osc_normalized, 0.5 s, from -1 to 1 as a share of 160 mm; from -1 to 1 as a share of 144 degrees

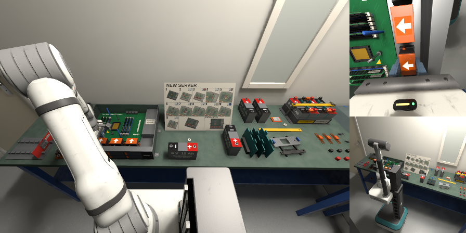R 332 -392 62, 0 0 -100, 1 100 0, 37. Base. Head -90 46. Camera -76 69 737, 0 -70 -72, -100 0 0

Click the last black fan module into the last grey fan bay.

[0.003, -0.001, 0.000, 0.000, 0.000, 0.000, 0.05, 0.000, 0.000, 0.000, 0.000, 0.000]
